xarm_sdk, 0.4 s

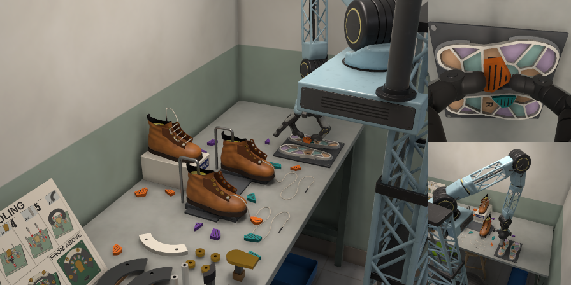R 358 -285 83, 5 1 -100, 99 13 5, 26, tips 0 -28 158, 30 113 166, 0 22 160, -30 112 166. Camera -323 1329 945, 51 -74 -45, -83 -55 -3
arm.set_servo_cartesian([357.6, -284.9, 83.3, 177.1, -0.4, 97.7])
arm.set_gripper_position(148)
arm.move_thumb(0.0, -28.0, 158.4)
arm.move_index(30.3, 112.6, 166.4)
arm.move_middle(0.0, 21.8, 160.3)
arm.move_ring(-30.3, 112.2, 166.5)

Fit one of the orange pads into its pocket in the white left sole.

arm.set_servo_cartesian([355.0, -290.0, 47.0, 177.1, 0.2, 95.9])
arm.set_gripper_position(64)
arm.move_thumb(0.0, -26.0, 157.9)
arm.move_index(30.3, 112.5, 166.6)
arm.move_middle(0.0, 18.3, 158.9)
arm.move_ring(-30.3, 112.3, 166.4)
